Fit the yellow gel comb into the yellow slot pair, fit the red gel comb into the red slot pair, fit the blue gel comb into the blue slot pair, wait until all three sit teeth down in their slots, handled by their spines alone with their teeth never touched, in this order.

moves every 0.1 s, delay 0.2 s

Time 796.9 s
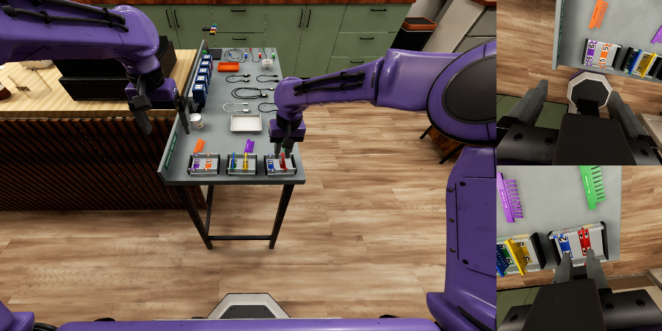C551 R518623360500600501600500503024e551529294 L442591353500600500600500500094e429512274

R442500500500503501500
R446502500
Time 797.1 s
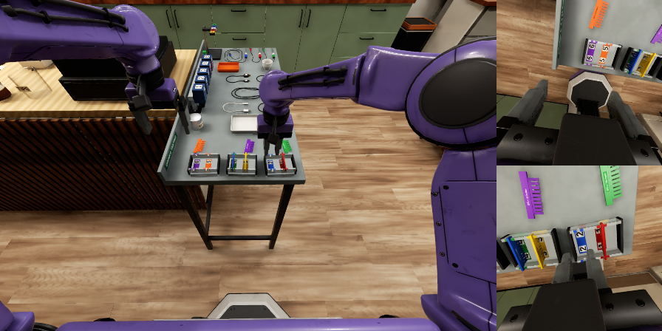C551 R508621361501600501600499502024e545531295 L442591353500600500600500500094e429512274

R452504500500502501500e473520506
R460508500500502500500e481522508
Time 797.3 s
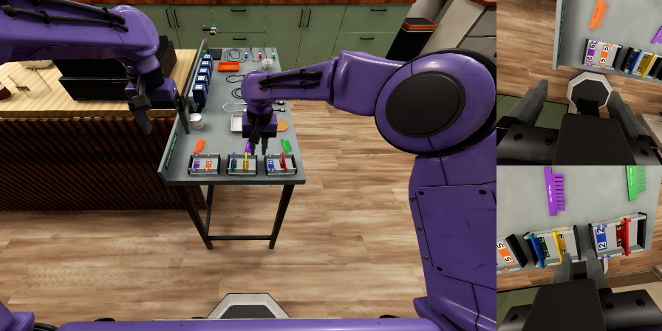C551 R498621361501600500600499500024e538534296 L442591353500600500600500500094e429512273

R470511500e489521509
R481512500e495517508
